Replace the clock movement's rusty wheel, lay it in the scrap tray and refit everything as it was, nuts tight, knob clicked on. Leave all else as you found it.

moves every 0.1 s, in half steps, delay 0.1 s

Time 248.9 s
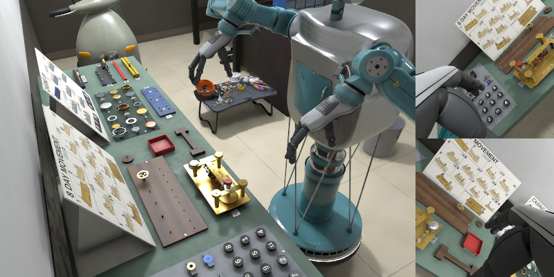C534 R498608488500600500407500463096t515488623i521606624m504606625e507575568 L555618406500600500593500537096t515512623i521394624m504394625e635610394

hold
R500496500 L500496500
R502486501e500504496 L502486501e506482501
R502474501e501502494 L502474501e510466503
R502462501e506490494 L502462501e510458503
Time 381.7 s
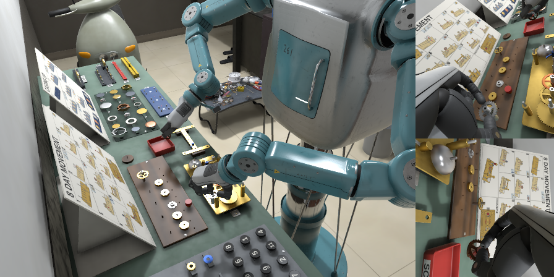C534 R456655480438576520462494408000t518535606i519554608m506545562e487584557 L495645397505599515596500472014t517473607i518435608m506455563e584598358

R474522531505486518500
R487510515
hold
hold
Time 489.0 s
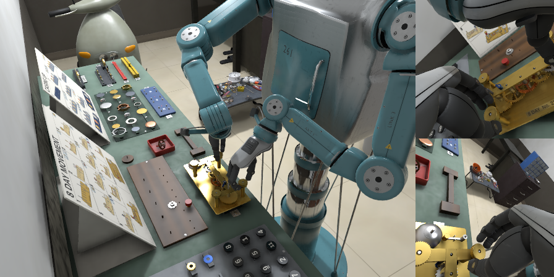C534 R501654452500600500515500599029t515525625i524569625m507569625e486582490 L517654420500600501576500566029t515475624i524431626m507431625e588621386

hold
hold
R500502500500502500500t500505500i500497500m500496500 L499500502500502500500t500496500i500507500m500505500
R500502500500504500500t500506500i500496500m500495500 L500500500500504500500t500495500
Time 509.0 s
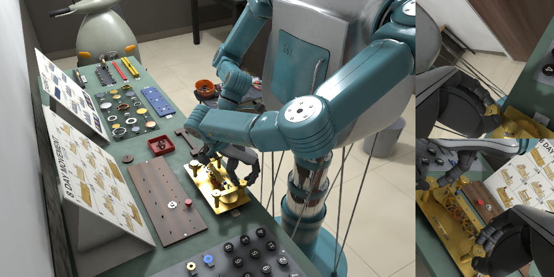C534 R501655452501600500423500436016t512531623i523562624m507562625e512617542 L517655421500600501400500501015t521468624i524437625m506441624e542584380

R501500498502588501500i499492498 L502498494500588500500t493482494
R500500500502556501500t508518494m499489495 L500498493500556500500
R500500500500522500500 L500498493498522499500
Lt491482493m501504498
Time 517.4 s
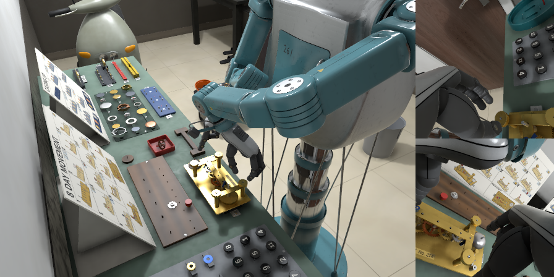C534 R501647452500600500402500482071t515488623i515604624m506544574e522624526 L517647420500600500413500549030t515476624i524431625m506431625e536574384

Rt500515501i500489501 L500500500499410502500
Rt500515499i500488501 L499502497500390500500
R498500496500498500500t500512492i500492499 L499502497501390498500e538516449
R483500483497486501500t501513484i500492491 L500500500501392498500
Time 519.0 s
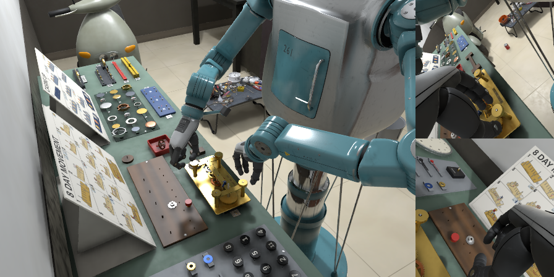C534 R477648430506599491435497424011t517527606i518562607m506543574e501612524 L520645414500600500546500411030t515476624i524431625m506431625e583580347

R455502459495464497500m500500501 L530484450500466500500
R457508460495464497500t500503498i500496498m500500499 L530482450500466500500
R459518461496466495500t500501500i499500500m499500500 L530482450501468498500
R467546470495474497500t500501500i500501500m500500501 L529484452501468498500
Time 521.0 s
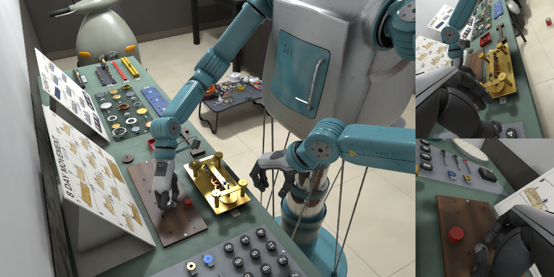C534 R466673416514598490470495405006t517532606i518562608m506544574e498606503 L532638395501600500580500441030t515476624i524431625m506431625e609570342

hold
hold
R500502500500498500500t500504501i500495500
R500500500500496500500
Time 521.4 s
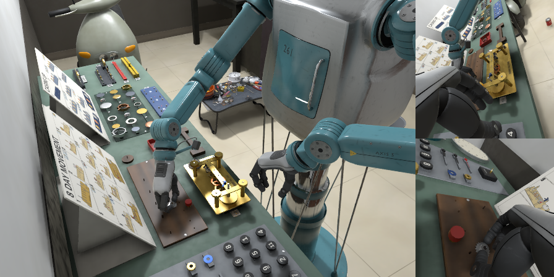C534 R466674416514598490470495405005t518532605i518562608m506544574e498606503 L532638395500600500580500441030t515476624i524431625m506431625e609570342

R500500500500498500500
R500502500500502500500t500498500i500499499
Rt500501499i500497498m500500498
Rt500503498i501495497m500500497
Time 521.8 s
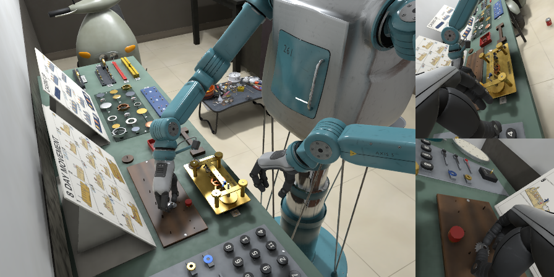C534 R466673416514598490470495405002t518534606i518560608m506543574e498606503 L532638395500600500580500441030t515476624i524431625m506431625e609570342

Rt501505498m500500497
Rt501505498i501494497m500500497
Rm500500497
Rm500500497
Rt500503499i501496498m500500497
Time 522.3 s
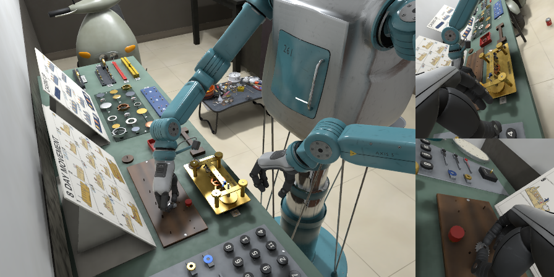C534 R466674416514598490470495405001t518535605i518559608m506544570e498606503 L532638395500600500580500441030t515476624i524431625m506431625e609570342

Rt500501500i501497499m500500497
Rm500500497
R502500501i500497499m500501498
R502494501
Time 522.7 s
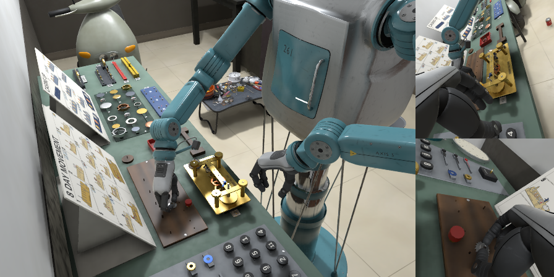C534 R466674416514598490470495405001t518535605i519559608m506544566e498606503 L532638395500600500580500441030t515476624i524431625m506431625e609570342

R499486502
R498476499t500503499
R498468499
R500462500
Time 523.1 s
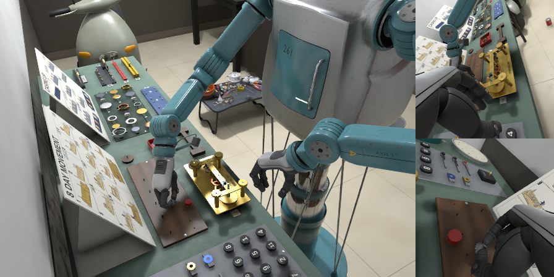C534 R466670416514598490470495405002t518535606i518559608m506544565e498606505 L532638395500600500580500441030t515476624i524431625m506431625e609570342

R500460500e483490517
R500474500
hold
hold
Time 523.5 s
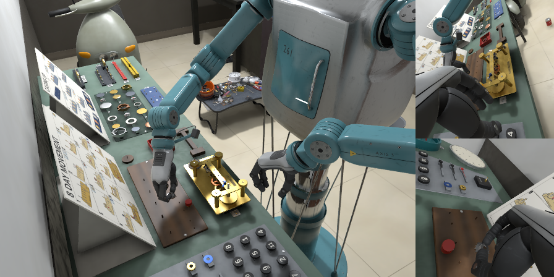C534 R466664416514599490470495405002t518535606i518559608m506544565e495605508 L532638395501600500580500441030t515476624i524431625m506431625e609570342

R500478500
R503456499
R520442502
R545444502
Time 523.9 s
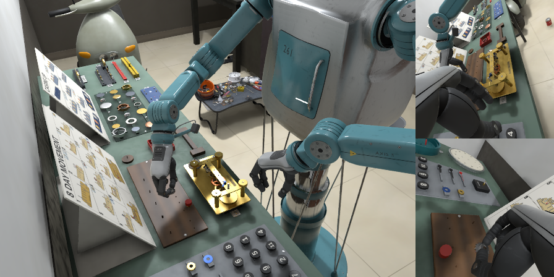C534 R467658416514599490470495405002t518535606i518559608m506544565e494604509 L532638395500600500580500441030t515476624i524431625m506431625e609570342

R571464503i501496499
R591486502t501504498i501496498m500500499
R598498502i501495498
R598500502t501505498i501495497m500500498
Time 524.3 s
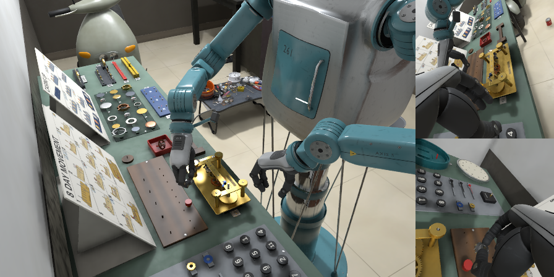C534 R483651416514599490470495405002t518535606i519559608m506545565e495607515 L532638395501600500580500441030t515476624i524431625m506431625e609570342

R595502503t500506497i501494497
R588502503
R569502502
R548504501
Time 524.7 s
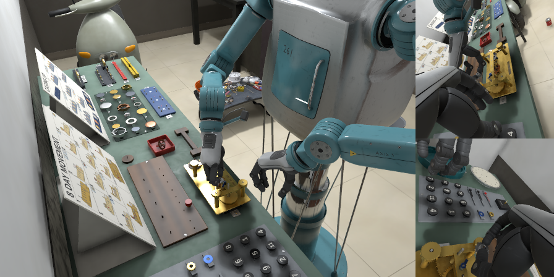C534 R502651417514598490470495405002t518535606i519559608m506545563e502613517 L532638395501600500580500441030t515476624i524431625m506431625e609570342

R526510501t500503499i500496498
R507512500i500497498m500500501
Rm500500502
hold
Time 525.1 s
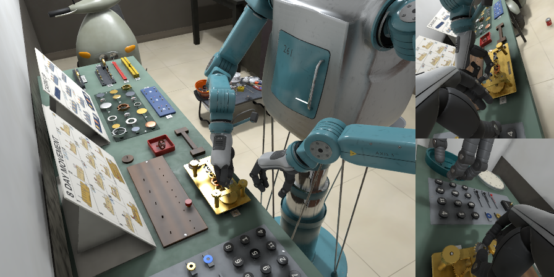C534 R506653417514598490470495405002t518535606i518559608m506544563e506615517 L532638395500600500580500441030t515476624i524431625m506431625e609570342

Rm500500502
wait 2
R500504500
R500506500
R500508500
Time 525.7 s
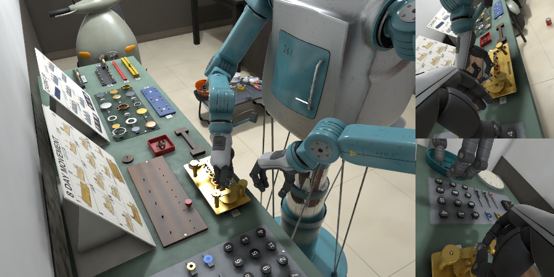C534 R506654417514598490470495405002t518535606i518559608m506544566e506615517 L532638395500600500580500441030t515476624i524431625m506431625e609570342

R500508500
hold
hold
hold
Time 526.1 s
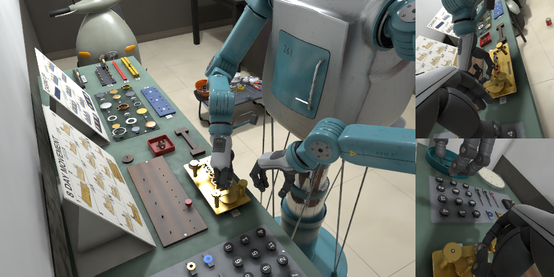C534 R506655417514598490470495405002t518535606i518559608m506544566e506615518 L532638395500600500580500441030t515476624i524431625m506431625e609570342

R500508500
R500518500
R500522500
R500518500
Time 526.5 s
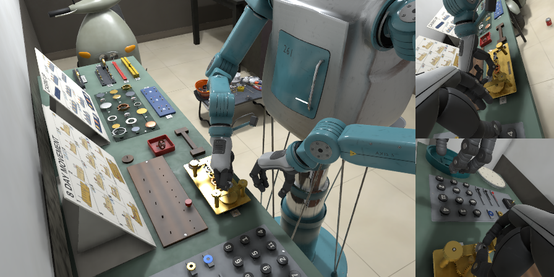C534 R506657417514598490470495405002t518535606i518559608m506544566e507616518 L532638395500600500580500441030t515476624i524431625m506431625e609570342

hold
hold
hold
Rt500501499i500498499
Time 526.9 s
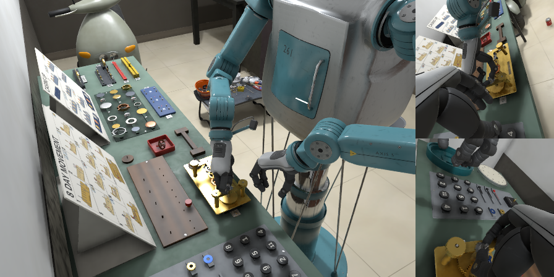C534 R506659417514598490470495405002t518535606i518559608m506544566e507616518 L532638395500600500580500441030t515476624i524431625m506431625e609570342

Rt501500500i500499500
Rt500499500i500501500
Rt500498500i500502500
Rt500497500i500503500
Rt500497500i500503499
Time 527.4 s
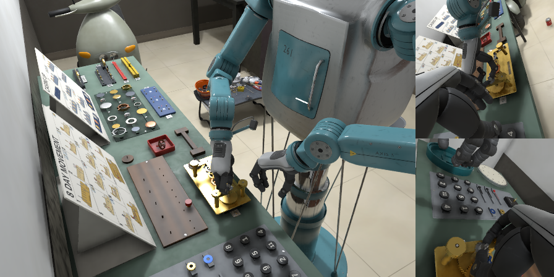C534 R506659417514598490470495405004t518533606i518561608m506544566e507616518 L532638395500600500580500441030t515476624i524431625m506431625e609570342

Rt500497500i500504500m500500501
Rm500499504
Rm500500506
Rm500500506
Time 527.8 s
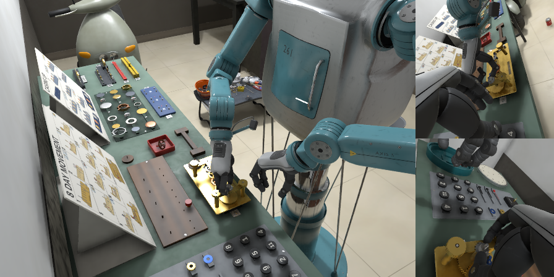C534 R506659417514598490470495405009t518530606i518565608m506544568e507616518 L532638395500600500580500441030t515476624i524431625m506431625e609570342

Ri499500500m500500504
Rm500500503
hold
Rm500500501
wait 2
R500488500 Lt500495499i500503499m500503499
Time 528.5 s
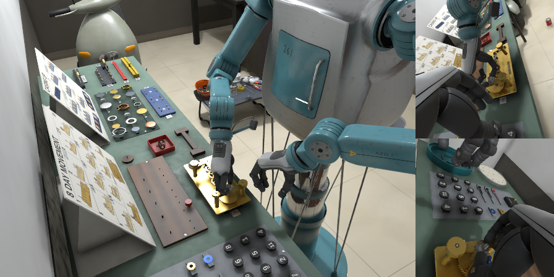C534 R506659417514598490470495405009t518530606i517565608m506544574e507616518 L532638395500600500580500441030t515476624i524431625m506431625e609570342

R500476500 Lt500499500i500501500m500501500
R500468500 Lt500494499i500503499m500503499
R499462502 Lt500502501i500499501m500499501
R493450517502500501500 Li500499500m500499500
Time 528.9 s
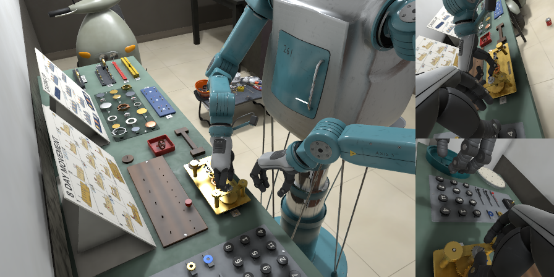C534 R507655417514598490470495405009t518530606i517565608m506544574e506616518 L532638395500600500580500441026t515473624i524433625m506432625e609570342

R485442539503502502500 L494502501500498500500
R475456571502504504500e473480559 L472504509500492500500t500501500
R467474594504504505500 L445508520500486500500
R461484605504504505500 L419512529500478500500
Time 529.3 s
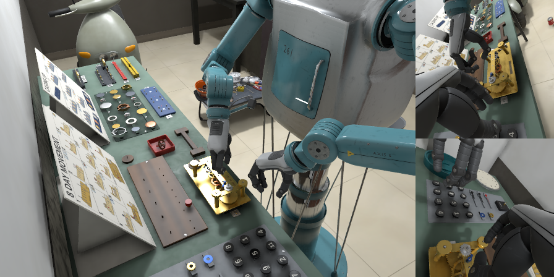C534 R504645425512599491469495405009t518530606i517565608m506544574e502613524 L530638395500600500582500443028t515475625i524432625m506431625e606571342

R460486606505504506500 L404516533500474500500
R461488605505504506500 L398516534499474502500
R461486605505504506500 L398516534499472502500
R463486606507504505500 L397514536499472502500e406540544
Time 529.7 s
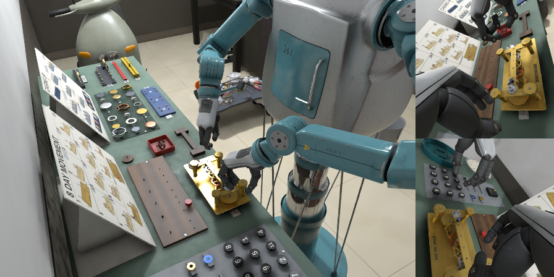C534 R495641448507600494466497406009t518530606i517565608m506544574e500606545 L511641402501600500590499457028t515475624i524432625m506431625e589582347

R463486606507504505500 L397514536500472500500
R463488606504504505500 L398516534499474502500
R462488603504504505500 L405524531499474502500
R467488594504504505500 L427550525499480502500
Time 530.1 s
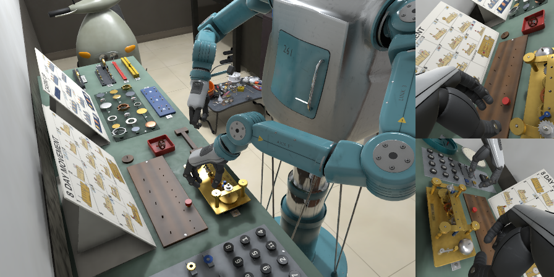C534 R487638471503600497463498407009t518530606i517565608m506544574e501593567 L489645409501600500597499476028t515475624i524432625m506431625e569590358

R471490577505504503500 L454574514499488502500
R484494545 L479578505499494502500
L494564501
L501538498
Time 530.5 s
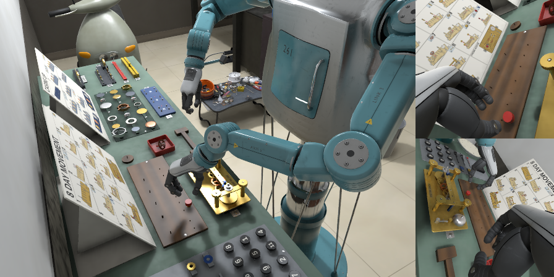C534 R481636487500600500461500408009t518530606i517565608m506544574e504578580 L478657413501600500599499487028t515475624i524432625m506431625e561597369

L501516498
L500502500
hold
hold
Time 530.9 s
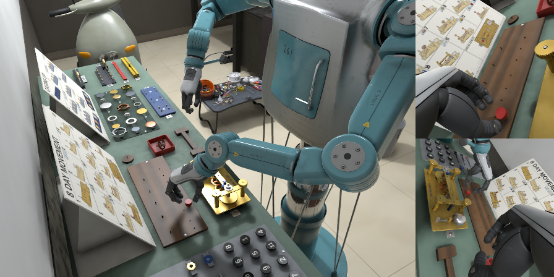C534 R481636487501600500461500408009t518530606i517565608m506544574e504578580 L478662413500600500599500487028t515475624i524432625m506431625e562599371

L502514508
L501526516e496508512
L503530514
L501522506
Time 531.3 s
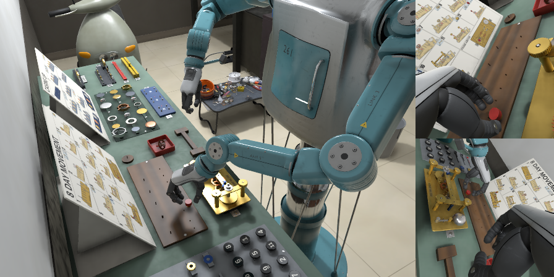C534 R481636487501600500461500408009t518530606i517565608m506544574e504578580 L478666415500600500599500487028t515475624i524432625m506431625e561600372

R500498500 L502514501
hold
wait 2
L498498499t500494500i500504500m500505500
L498498499500498500500t500489500i500510500m500511500
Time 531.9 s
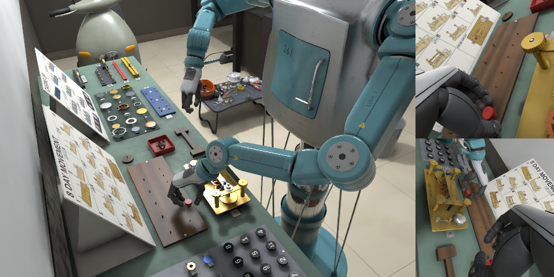C534 R481636487501600500461500408009t518530606i517565608m506544574e504578580 L478668416500600500599500487028t515475624i524432625m506431625e561601373

Lt500497500i500501500m500501500
L500500500500502500500t500492498i500503499m500503499
Lt501488496i499505499m500505498
Lt501485495i499508498m500508497
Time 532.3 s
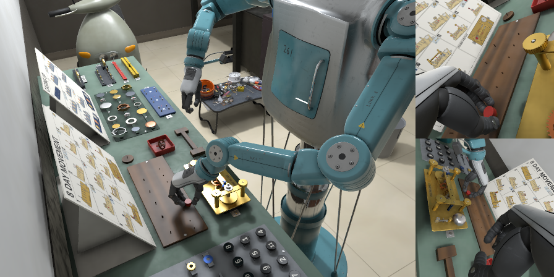C534 R481636487501600500461500408009t518530606i517565608m506544574e504578580 L478668416500600500599500487017t515468624i524436625m506436625e561601373

hold
hold
hold
hold
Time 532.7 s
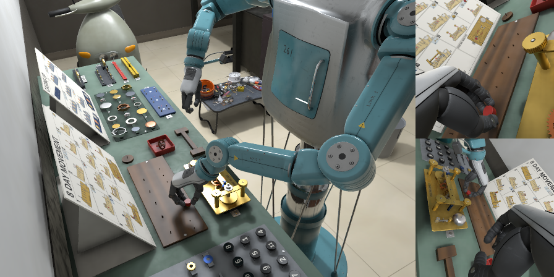C534 R481636487501600500461500408009t518530606i517565608m506544574e504578580 L478668416500600500599500486012t516465623i524439625m507438625e561601373

L500494500
L500486500
L500476500
L500468500
L500462500
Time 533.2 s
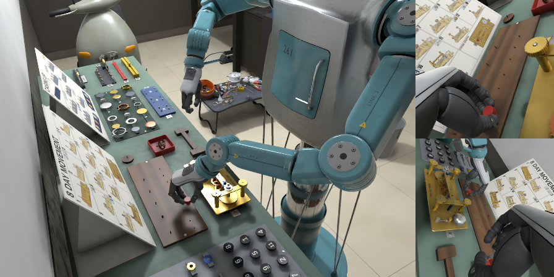C534 R481636487501600500461500408009t518530606i517565608m506544574e504578580 L478665415500600500599500486012t516465623i524439625m507438625e561600372

L500462500
L500474500
hold
hold
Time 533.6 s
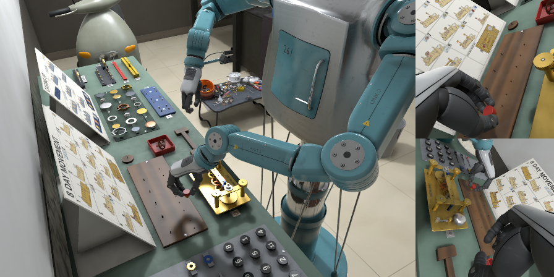C534 R481636487501600500461500408009t518530606i517565608m506544574e504578580 L478658415500600500599500486012t516465623i524439625m507438625e561598370

hold
L500480500
L504458501
L520444502e507478476
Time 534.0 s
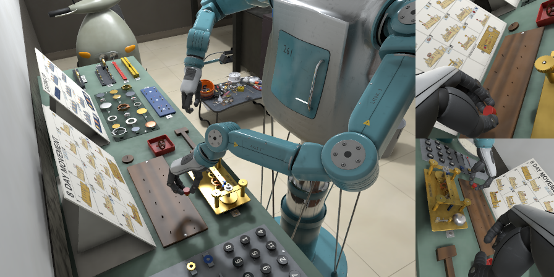C534 R481636487501600500461500408009t518530606i517565608m506544574e504578580 L478655415500600500599500486012t516465623i524439625m507438625e561597370

L544444504e520478468
L570464505e538492466
L586486506e553504466
L590498507501500498500
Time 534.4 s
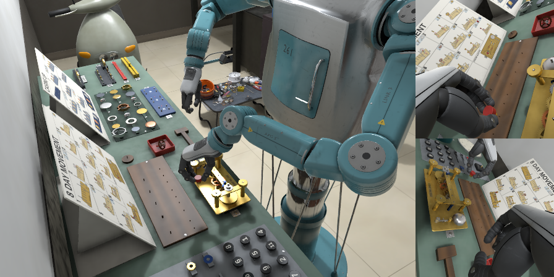C534 R481636487501600500461500408009t518530606i517565608m506544574e504578580 L489646416500600500599500486012t516465623i524439625m507438625e565594363

L583500507
L565506504
L544510504
L522512503
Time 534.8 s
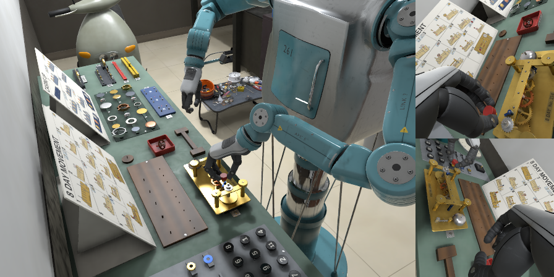C534 R481636487501600500461500408009t518530606i517565608m506544574e504578580 L505646417500600500599500487012t516465623i524439625m507438625e577596358

L506512502
hold
hold
L500500500
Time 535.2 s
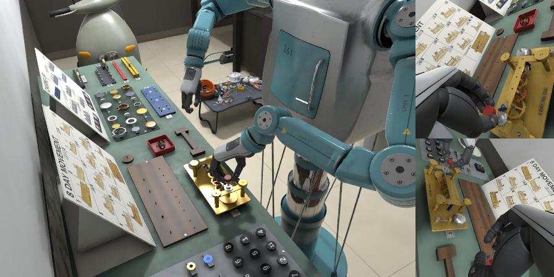C534 R481636487501600500461500408009t518530606i517565608m506544574e504578580 L507648418500600500599500486012t516465623i524439625m507438625e579597358

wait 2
L500504500
L500506500
L501508498
L501508498
hold
